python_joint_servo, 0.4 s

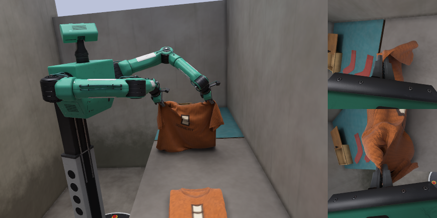R joints 86 -23 -100 86 65 -48 105, 350 406 401, 8 61 -79, 26 -78 -57, 3. L joints 110 47 -135 87 -112 78 -123, 672 518 402, 16 62 -77, 27 -78 -57, 3. Torso joints 893. Base. Camera 1049 -1055 840, -41 87 -28, 91 41 -8
right.servo_j([1.503, -0.401, -1.747, 1.495, 1.141, -0.844, 1.836])
right.gripper.move(0.003)
left.servo_j([1.916, 0.826, -2.351, 1.520, -1.963, 1.361, -2.151])
left.gripper.move(0.003)
torso.move(0.893)
base.move(0.000, 0.000, 0.000)

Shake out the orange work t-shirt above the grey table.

right.servo_j([1.553, -0.395, -1.685, 1.512, 1.195, -0.886, 1.818])
right.gripper.move(0.000)
left.servo_j([1.979, 0.840, -2.337, 1.537, -1.938, 1.411, -2.195])
left.gripper.move(0.000)
torso.move(0.857)
